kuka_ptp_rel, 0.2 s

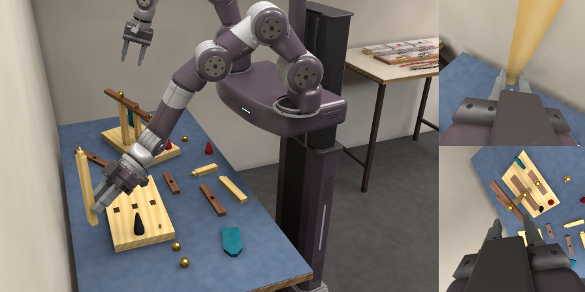R joints 35 13 -9 137 -1 19 75, 352 -397 364, 28 -20 -94, -89 31 -33, 48. L joints -17 36 74 39 51 -34 -28, 629 118 160, 82 21 -53, 25 -97 0, 25. Torso joints 811. Base. Camera 757 1101 845, -39 -79 -48, -89 45 -1

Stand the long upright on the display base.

R: PTP_REL {A1 -0.16, A2 0.47, A3 0.00, A4 -0.46, A5 -0.25, A6 0.09, A7 0.38}
L: PTP_REL {A1 0.01, A2 0.65, A3 -0.57, A4 -0.24, A5 0.31, A6 0.18, A7 -0.38}
L: GRIP(0.1)
SET_base({forward -29.6, left 27.1, turn_left -6.11})
